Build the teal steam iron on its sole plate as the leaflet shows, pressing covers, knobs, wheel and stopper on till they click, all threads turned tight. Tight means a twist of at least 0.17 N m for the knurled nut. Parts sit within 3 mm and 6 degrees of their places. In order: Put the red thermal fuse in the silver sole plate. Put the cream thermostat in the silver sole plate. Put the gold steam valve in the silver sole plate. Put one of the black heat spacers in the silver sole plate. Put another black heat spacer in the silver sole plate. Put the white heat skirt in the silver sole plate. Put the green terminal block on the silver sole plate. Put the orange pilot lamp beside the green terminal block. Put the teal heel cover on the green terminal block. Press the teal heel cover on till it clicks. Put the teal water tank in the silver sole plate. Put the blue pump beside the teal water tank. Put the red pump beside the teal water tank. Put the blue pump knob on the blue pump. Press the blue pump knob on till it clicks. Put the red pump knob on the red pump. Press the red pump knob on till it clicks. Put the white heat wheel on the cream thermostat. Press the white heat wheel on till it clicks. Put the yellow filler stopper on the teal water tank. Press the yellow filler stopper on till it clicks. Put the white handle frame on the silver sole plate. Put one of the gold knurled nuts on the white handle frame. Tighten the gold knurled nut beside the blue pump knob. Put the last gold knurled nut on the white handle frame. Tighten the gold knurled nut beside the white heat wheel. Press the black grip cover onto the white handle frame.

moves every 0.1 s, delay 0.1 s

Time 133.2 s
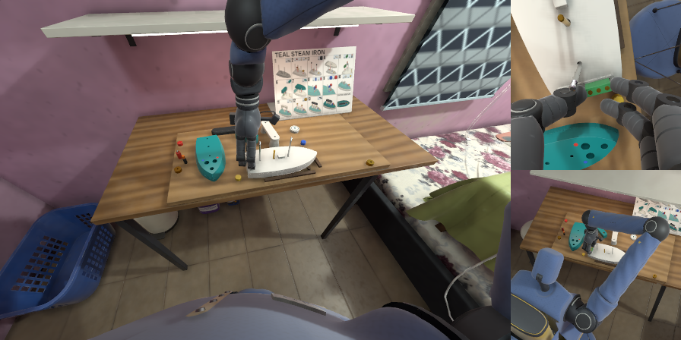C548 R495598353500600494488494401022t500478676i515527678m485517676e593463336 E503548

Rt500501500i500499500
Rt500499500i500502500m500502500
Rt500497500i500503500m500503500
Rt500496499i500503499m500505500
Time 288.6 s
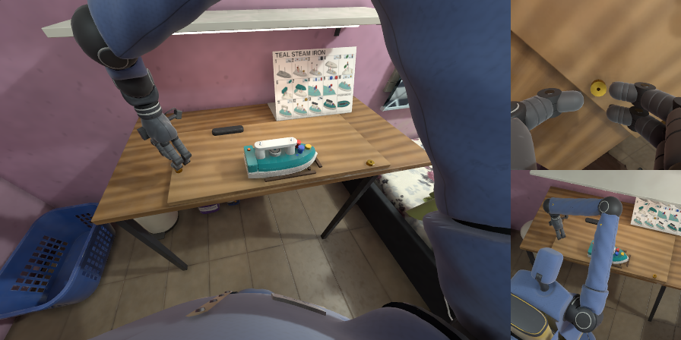C548 R431604355501600500579499439027t500474659i515524660m485524660e531469343 E503548

R499514498501500500500
R499518498
R499517498
R500516498
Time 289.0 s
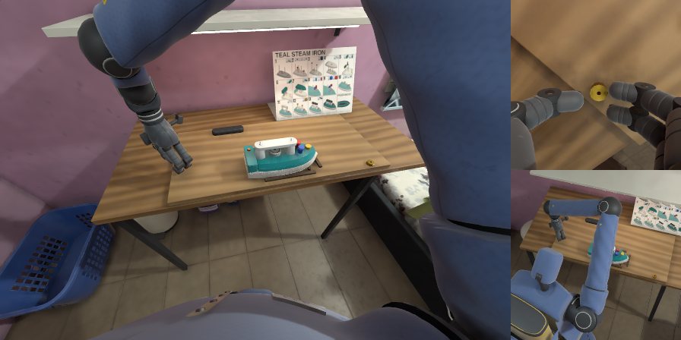C548 R431609355501600500579499439027t500474659i515524660m485524660e529472345 E503548

R500513499
R500507499
hold
Rt500505500i500496500m500496500
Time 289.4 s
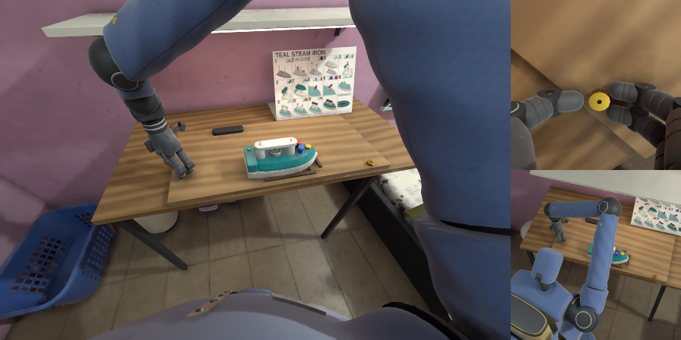C548 R431615355501600500579500439027t500474659i515524660m485524660e528476347 E503548

Ri500495500m500495500
Rt500505500i500495500m500495500
Rt500503500i500495500m500495500
Rt500503500i500495500m500495500
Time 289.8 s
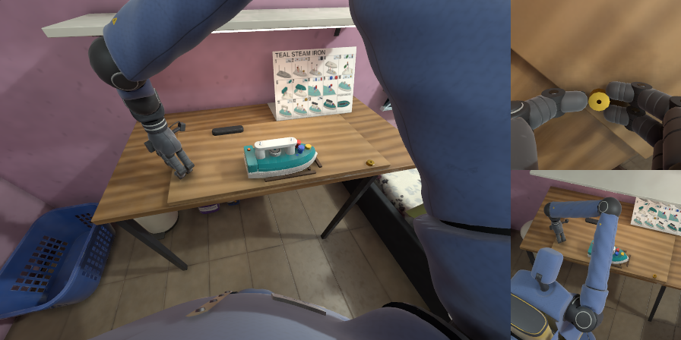C548 R431615355501600500579500439017t500479659i515519660m485519660e528476347 E503548

Rt500498500i500495500m500500501
Rt500499500i500500499m500499500
Rt500501499i500500499m500498499
Rt500505498i500499499
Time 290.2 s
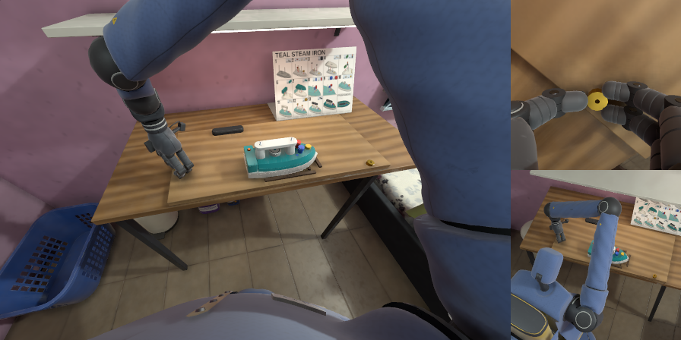C548 R431614355501600500579500439016t500479659i515516660m485517660e528476347 E503548

Rt500503498
Rt500503499i500497500m500497499
R500497499t500503499i500497499
R500495499
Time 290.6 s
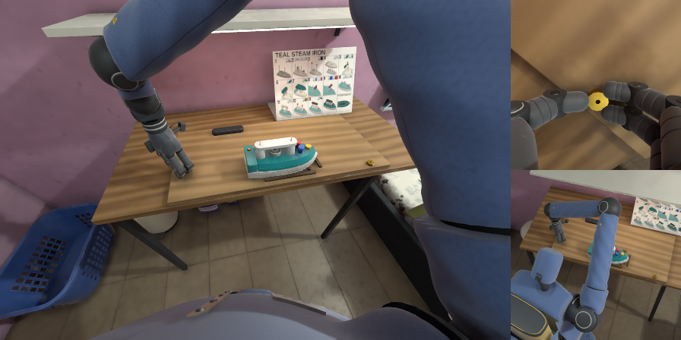C548 R431615355501600500579500439014t500480658i515516660m485517660e528476347 E503548

R500489499m500496499
R500486499i500497499
R500489499m500496498
Rt500504499
